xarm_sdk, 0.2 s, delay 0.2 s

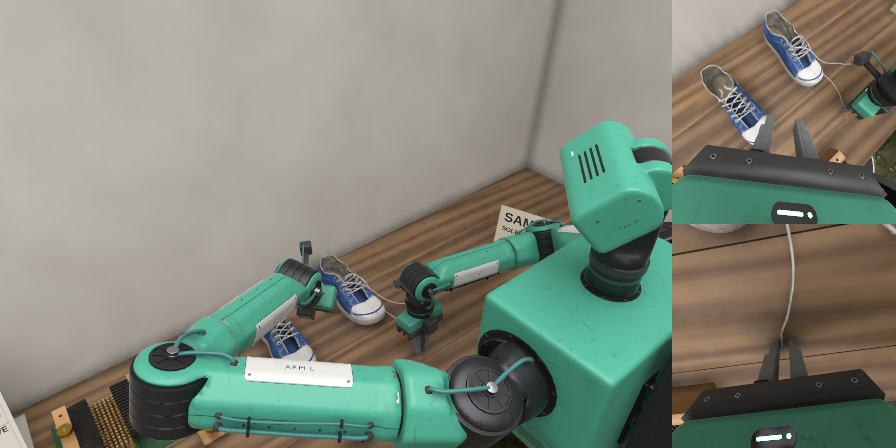R 445 -29 15, -8 -1 -100, 3 -100 1, 14. L 549 196 209, 34 -41 -84, -76 -65 0, 29. Base. Camera -200 650 1073, 67 -46 -59, -58 -81 -3
right.set_servo_cartesian([444.9, -29.4, 15.2, 179.6, 4.8, 1.7])
right.set_gripper_position(111)
left.set_servo_cartesian([548.7, 196.3, 208.9, 179.7, -32.6, -49.6])
left.set_gripper_position(222)
base.move(0.0, 0.0, 0.0)

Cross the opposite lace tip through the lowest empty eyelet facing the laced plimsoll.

right.set_servo_cartesian([443.9, -29.2, 11.0, 179.6, 4.7, 1.7])
right.set_gripper_position(1)
